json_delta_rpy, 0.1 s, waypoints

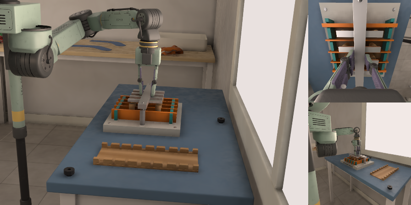R 590 124 111, 0 0 -100, -100 0 0, 28. Base. Camera 728 -1208 468, -8 95 -29, 99 9 4

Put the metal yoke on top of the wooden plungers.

{"arm": {"position": {"x": 0.1, "y": -0.4, "z": -4.0}, "rotation": {"roll": -0.1, "pitch": 0.1, "yaw": 0.9}, "grip": 0.16}, "base": {"forward": 0.2, "left": -0.1, "turn_left": 0.0}}
